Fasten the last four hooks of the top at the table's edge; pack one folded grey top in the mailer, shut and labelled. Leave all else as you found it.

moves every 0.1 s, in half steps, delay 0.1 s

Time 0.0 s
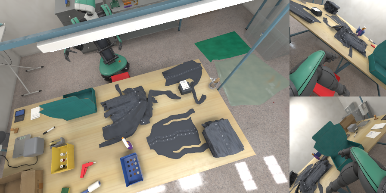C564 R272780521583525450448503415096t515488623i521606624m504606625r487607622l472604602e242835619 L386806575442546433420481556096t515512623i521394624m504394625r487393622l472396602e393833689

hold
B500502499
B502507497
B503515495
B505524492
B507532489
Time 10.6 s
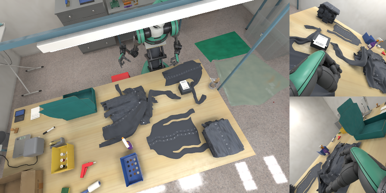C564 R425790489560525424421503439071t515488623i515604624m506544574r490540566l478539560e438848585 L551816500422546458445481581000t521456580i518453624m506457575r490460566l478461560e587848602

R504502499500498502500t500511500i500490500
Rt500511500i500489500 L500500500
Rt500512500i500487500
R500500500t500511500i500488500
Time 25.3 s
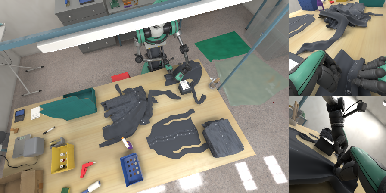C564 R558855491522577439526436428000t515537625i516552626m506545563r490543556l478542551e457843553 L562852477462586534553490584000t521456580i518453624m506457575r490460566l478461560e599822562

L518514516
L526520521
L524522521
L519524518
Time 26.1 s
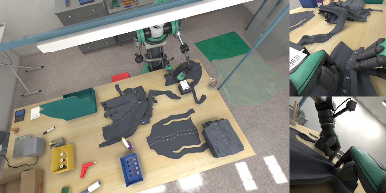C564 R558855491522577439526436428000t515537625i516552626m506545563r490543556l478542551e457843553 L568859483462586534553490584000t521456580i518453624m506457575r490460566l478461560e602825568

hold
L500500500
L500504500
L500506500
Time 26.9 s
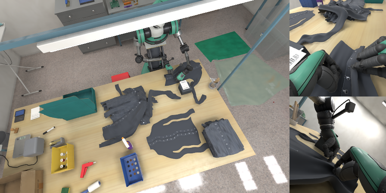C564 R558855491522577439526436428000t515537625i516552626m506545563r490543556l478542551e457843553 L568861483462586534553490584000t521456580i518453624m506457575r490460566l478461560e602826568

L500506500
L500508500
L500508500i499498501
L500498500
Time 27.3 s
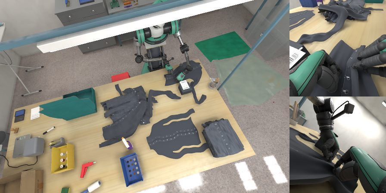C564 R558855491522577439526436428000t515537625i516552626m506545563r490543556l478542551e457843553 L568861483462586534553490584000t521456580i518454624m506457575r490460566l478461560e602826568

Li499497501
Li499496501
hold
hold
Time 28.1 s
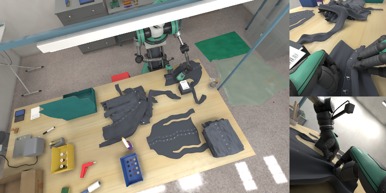C564 R558855491522577439526436428000t515537625i516552626m506545563r490543556l478542551e457843553 L568861483462586534553490584000t521456580i517454624m506457575r490460566l478461560e602826568

R502506493496494499500 L498506507
R502508493495492497500 L496506509
L496506509i499495502
R501502496498496499500i509460474
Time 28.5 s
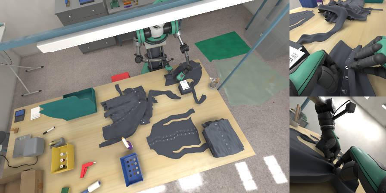C564 R559856490525575438528433431000t515537625i516552626m506545563r490543556l478542551e456843553 L568861483462586533553490584000t521456580i517452624m506457575r490460566l478461560e602826569

hold
R500500498
hold
R500500500
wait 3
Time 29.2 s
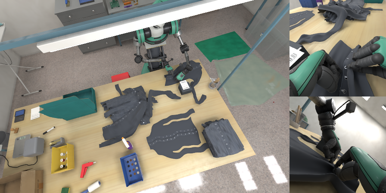C564 R559856490526574438529433432000t515537625i516552626m506545563r490543556l478542551e455842553 L568861484462586534553490584000t521456580i517452624m506457575r490460566l478461560e602827570

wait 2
R500504498 L499506504
R498508499
R498512499 L501506504
R496512499 L501506504
R498508499
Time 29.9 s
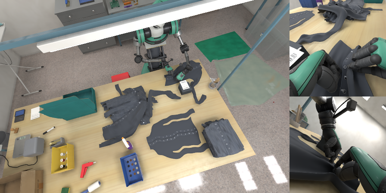C564 R558858490526574438529433432000t515537625i516552626m506545563r490543556l478542551e455843553 L568861484462586534553490584000t521456580i517452625m506457575r490460566l478461560e602827570

Li499496501
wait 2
R500500498500508500500 L501506504i499497501
R500498498500514500500
R500496498500518500500
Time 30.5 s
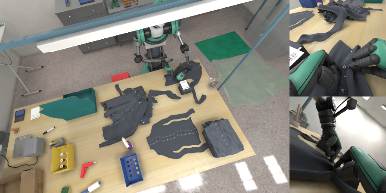C564 R558858490525574438527433431000t515537625i516552626m506545563r490543556l478542551e455843553 L568861484462586534553490584000t521456580i517451625m506457575r490460566l478461560e603827570

R500498498500518500500
R500500498500518500500 Li500499500
R500500498500518500500 L503508503
R499500496500518502500
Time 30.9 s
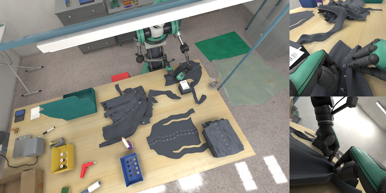C564 R558858490518574435519433428000t515537625i517552626m506545563r490543556l478542551e461844556 L568861484462586533553490584000t521456580i517450625m506457575r490460566l478461560e603827570

R501500498500516500500 Li500501500
R501500498500512500500 Li500503499
Li500502499
Li500501500
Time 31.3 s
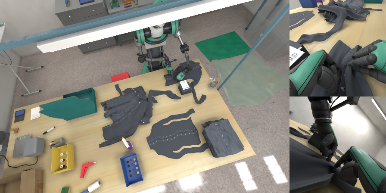C564 R557858489511574434511433427000t515537625i517552626m506545563r490543556l478542551e466845557 L568861484462586533553491584000t521456580i517451625m506457575r490460566l478461560e603827570

Li500501500
hold
Li499499500
hold
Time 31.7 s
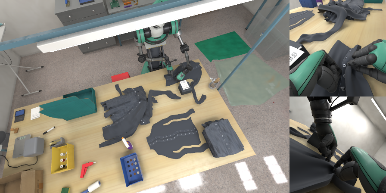C564 R557858489510574434511433427000t515537625i517552626m506545563r490543556l478542551e466845557 L568861484462586534553490584000t521456580i517454624m506457575r490460566l478461560e603827570

Li499498501
hold
Li499497501
Li499497501
hold
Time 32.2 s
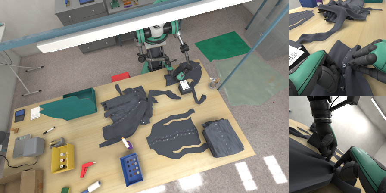C564 R557858489510574434511433427000t515537625i517552626m506545563r490543556l478542551e466845557 L568861484462586534553490584000t521456580i517453624m506457575r490460566l478461560e603827570

hold
Li499497501
hold
L500504502
L500498502
L500490502i499497501
L503484503
L503480505
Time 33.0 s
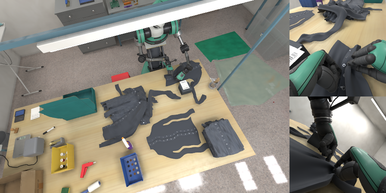C564 R557858489510574434511433427000t515537625i517552626m506545563r490543556l478542551e466845557 L568860485462586534553490584000t521456580i517451625m506457575r490460566l478461560e603827570

Li500501500
Li500502499
hold
Li500501500
L500498500
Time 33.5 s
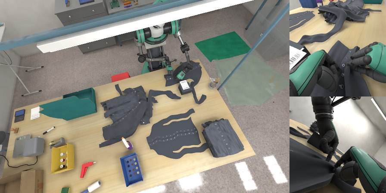C564 R557858489510574434511433427000t515537625i517552626m506545563r490543556l478542551e466845557 L569858485462586534553490584000t521456580i517452625m506457575r490460566l478461560e604827571

hold
hold
L500498500
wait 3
L501500506
L500502510
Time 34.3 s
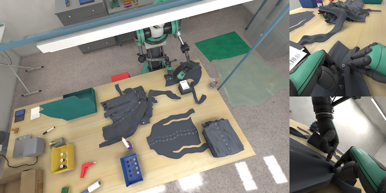C564 R557858489510574434511433427000t515537625i517552626m506545563r490543556l478542551e466845557 L569858485462586534553490584000t521456580i517452625m506457575r490460566l478461560e604827571

L500504510
L499506506
L499510504
L499512502
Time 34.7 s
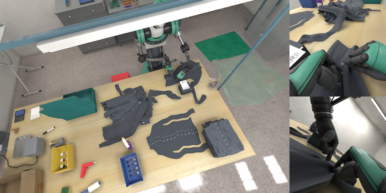C564 R557858489510574434511433427000t515537625i517552626m506545563r490543556l478542551e466845557 L569859487462586534553490584000t521456580i517452625m506457575r490460566l478461560e605827572

L498512500
L496510501
hold
L498504500
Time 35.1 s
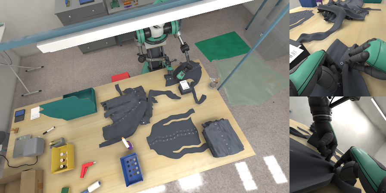C564 R557858489510574434511433427000t515537625i517552626m506545563r490543556l478542551e466845557 L568860487462586534553490584000t521456580i517453624m506457575r490460566l478461560e604828573

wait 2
Li500498501
L500506500
L498510500
L498510500i499497501
Li499496501
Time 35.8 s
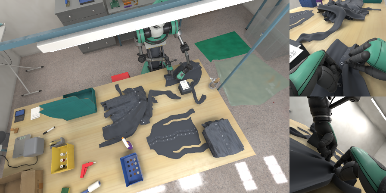C564 R557858489510574434511433427000t515537625i517552626m506545563r490543556l478542551e466845557 L568861487462586534553490584000t521456580i518455624m506457575r490460566l478461560e604828573

hold
Li499495502
Li499495502
hold
L500498502i499493502
L500488498
L499486486i499493502
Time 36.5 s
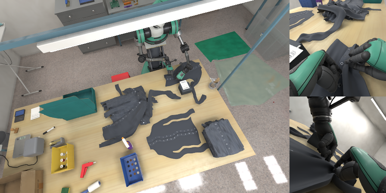C564 R557858489510574434511433427000t515537625i517552626m506545563r490543556l478542551e466845557 L568861487462586534553490584000t521456580i518454624m506457575r490460566l478461560e604828572

L496490476i499493502
L496500476i500499500
L496508483i500501500
L500514490i500502499
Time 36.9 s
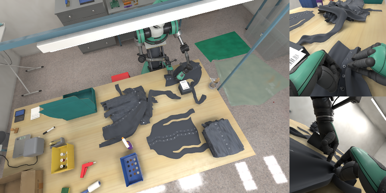C564 R557858489510574434511433427000t515537625i517552626m506545563r490543556l478542551e466845557 L568859483462586534553490584000t521456580i517450625m506457575r490460566l478461560e602826569

L499512494
L500508498
hold
hold
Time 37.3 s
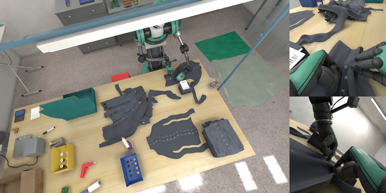C564 R557858489510574434511433427000t515537625i517552626m506545563r490543556l478542551e466845557 L567861482462586534553490584000t521456580i517454624m506457575r490460566l478461560e601826568

R499500504502498501500e492498494
R496500509504496501500
R497500511506494501500 L500504502
R497500511506494501500
R497500511507494502500
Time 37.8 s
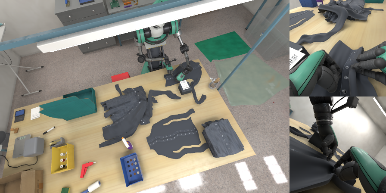C564 R557858490511576436513435425000t515537625i517552626m506545563r490543556l478542551e465845557 L567861482462586534553490584000t521456580i518454624m506457575r490460566l478461560e601826568

R497500511507496502500 L500506502i500498501
hold
Li500499500
Li500499500
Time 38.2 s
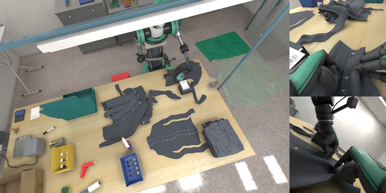C564 R556858493512579439516438423000t515537625i517552626m506545563r490543556l478542551e463845557 L568861482462586534553490584000t521456580i518454624m506457575r490460566l478461560e601826568

R500498500 Li500502499
L500504502i500503499
R501500504502498500500 Li500504499
R498502509504494499500 Li500503499
R497502513504492501500 Li500502499
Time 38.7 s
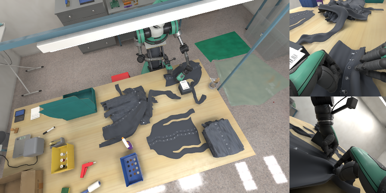C564 R556858493512579440516438423000t515537625i517552626m506545563r490543556l478542551e463845557 L568862482462586534553490584000t521456580i518457622m506457575r490460566l478461560e601826568

R496500515504492501500 Li500499500
R497502513504494501500
Li499497501
hold
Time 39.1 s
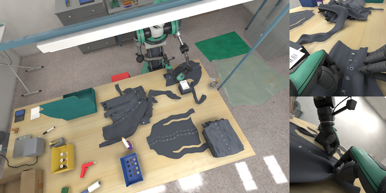C564 R556858495515581443520441422000t515537625i517552626m506545563r490543556l478542551e460845558 L568862482462586534553490584000t521456580i518459622m506457575r490460566l478461560e601826568

R500500500 Li500498501
Li500499500
hold
R500500502 L502504501i499500500
L502506501
R499500504 L506506501i500501500
R499500504 L506506499i500501500
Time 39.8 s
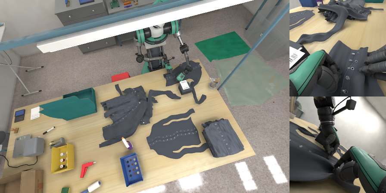C564 R556858496515581443520441422000t515537625i517552626m506545563r490543556l478542551e460845558 L568862482462586534553490584000t521456580i519459621m506457575r490460566l478461560e601826568

R499500504 L507506496
R499500504 L507504494
hold
hold
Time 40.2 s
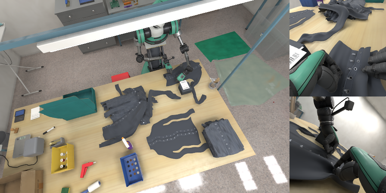C564 R556858497515581443520441422000t515537625i517552626m506545563r490543556l478542551e460846558 L569862481462586534553490584000t521456580i519462620m506457575r490460566l478461560e601825567

Li499497501
hold
Li499495502
L502498501
L503486505498500500500
L506480507493504504500
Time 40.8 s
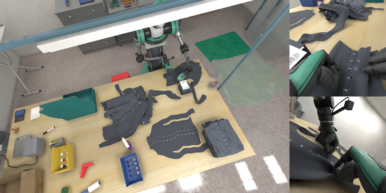C564 R556858497515581443520441422000t515537625i517552626m506545563r490543556l478542551e459846559 L569862481462586534553490584000t521456580i519460621m506457575r490460566l478461560e601825567

R500498500 L503480503483510506500i499497501
L500484502476516510500i499496502
L499486502474518511500i499495502
L500492502480512509500
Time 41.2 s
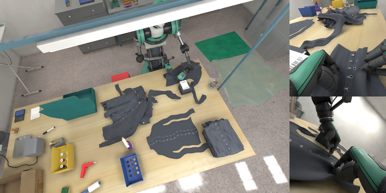C564 R556858497515581443520441422000t515537625i517552626m506545563r490543556l478542551e460846559 L569859482461588528558500581000t521456580i518456623m506457575r490460566l478461560e603826569

L500496502489506505500
hold
hold
L500500500
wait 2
L501502504491498504500
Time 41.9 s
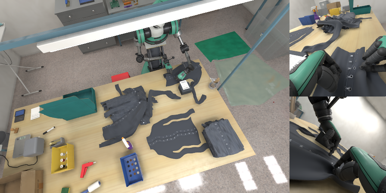C564 R556858497515581443520441422000t515537625i517552626m506545563r490543556l478542551e460846559 L570858482459588522563510577000t521456580i517452624m506457575r490460566l478461560e603828571

L503504505482494509500
L504508509476494510500
L504508509476494510500
L502512508483496508500
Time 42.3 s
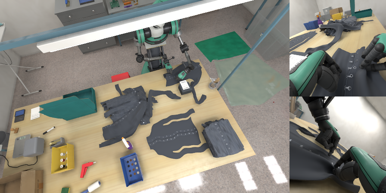C564 R556858497515581443520441422000t515537625i517552626m506545563r490543556l478542551e460846559 L570858482454588512560521577000t521456580i517452624m506457575r490460566l478461560e603831576

L501512504491496506500
L500512502
L499512502498500500500
hold
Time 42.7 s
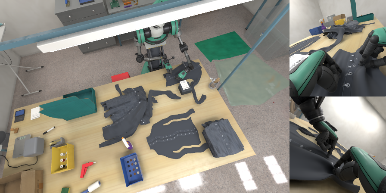C564 R556858497515581443520441422000t515537625i517552626m506545563r490543556l478542551e459846559 L570861483450587503557529577000t521456580i517452624m506457575r490460566l478461560e603835581

hold
R501500504 Li500501500
R500500508
R501500512
